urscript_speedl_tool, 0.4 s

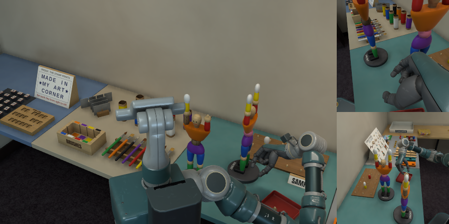R 314 1012 1109, -55 80 -25, -36 4 93, 21, tips 15 22 124, 15 72 125, 7 43 74, -10 40 66, -21 39 59. Base. Camera 1187, 0 57 82, 100 1 0

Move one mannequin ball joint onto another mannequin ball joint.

speedl(in_tool([0.195, 0.092, -0.098, -0.24, -0.09, 0.32]), a=5)
rq_move(199)
set_thumb([0.000, 0.000, 0.000])
set_index([0.000, 0.000, 0.000])
set_middle([0.000, 0.000, 0.000])
set_ring([0.000, 0.000, 0.000])
set_little([0.000, 0.000, 0.000])
set_base([0.000, 0.000, 0.000])
